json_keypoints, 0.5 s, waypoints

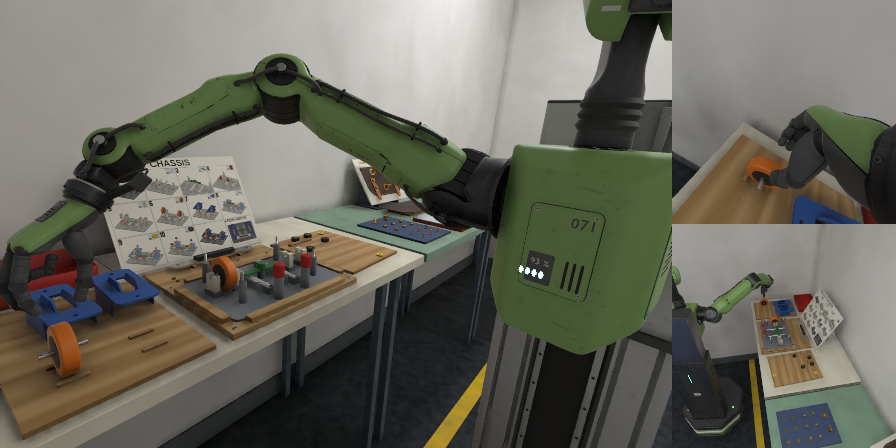R 586 -468 127, 0 10 -100, 98 18 1, 39, tips 15 20 125, 23 73 125, 6 74 125, -10 40 66. Base. Camera 614 130 383, -65 -71 -26, -75 66 6
{"arm": {"points": [586.4, -480.0, 246.4, 556.8, -473.7, 126.5, 614.8, -462.8, 127.3], "thumb": [15.0, 19.7, 124.5], "index": [23.4, 73.3, 125.3], "middle": [6.4, 74.3, 125.0], "ring": [-10.1, 40.0, 65.8]}, "base": [0.0, 0.0, 0.000]}

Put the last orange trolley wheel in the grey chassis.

{"arm": {"points": [587.0, -469.7, 191.2, 557.4, -473.8, 71.3, 616.1, -465.3, 71.2], "thumb": [15.0, 19.5, 124.5], "index": [23.4, 73.4, 125.3], "middle": [6.4, 74.3, 124.9], "ring": [-10.0, 40.0, 65.9]}}
